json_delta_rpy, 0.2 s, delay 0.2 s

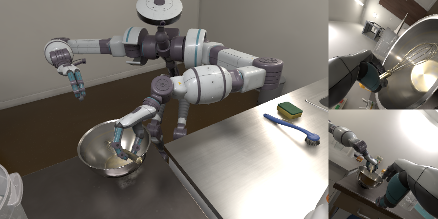R 668 -226 154, 44 44 -78, 55 56 63, 69, tips 21 13 153, 30 103 155, 6 103 154. L 888 91 92, 57 11 -81, -68 61 -40, 14, tips 22 -43 151, 30 -76 153, 6 -79 153. Camera 1346 365 616, -79 -25 -56, -27 96 -4

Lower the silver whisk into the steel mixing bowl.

{"right": {"grip": 0.59}, "left": {"grip": 0.10, "thumb": {"thumb_x": -2.0, "thumb_y": 16.0, "thumb_z": 4.1}, "index": {"index_x": 0.1, "index_y": -13.1, "index_z": 3.2}, "middle": {"middle_x": 0.0, "middle_y": -6.1, "middle_z": 1.1}}}
